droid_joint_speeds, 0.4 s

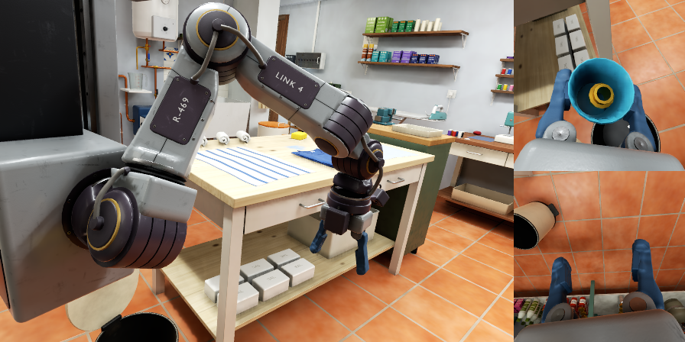R joints 154 -8 -47 114 -37 -46 -13, 327 -368 878, 0 0 -100, 0 -100 0, 72. L joints 58 69 56 135 -44 39 24, 338 182 682, 80 -32 -51, -54 -76 -37, 59. Torso joints 459. Base. Camera -148 -547 1168, 75 59 -30, 64 -76 9

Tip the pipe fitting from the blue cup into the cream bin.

[0.01, 0.00, 0.00, 0.00, 0.00, -0.01, 0.00, 0.00, -1.40, -1.02, 0.68, -1.61, -1.06, -0.45, -0.61, 0.44, -0.003, 0.000, 0.000, 0.000]
